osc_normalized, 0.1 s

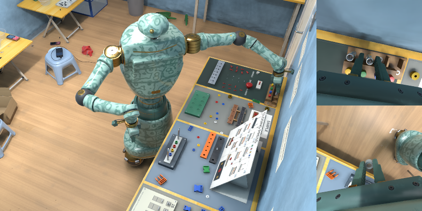R 531 -231 139, 0 0 -100, -100 -8 0, 18. L 322 796 54, 16 20 -97, 77 -63 0, 27. Base. Camera 1547 -378 1479, -66 19 -73, 27 96 1

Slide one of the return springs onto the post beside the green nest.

[0.000, 0.000, 0.000, 0.000, 0.000, 0.000, 1.00, -0.002, 0.000, -0.001, 0.000, 0.000, 0.000, 0.50, 0.000, 0.000, 0.000]
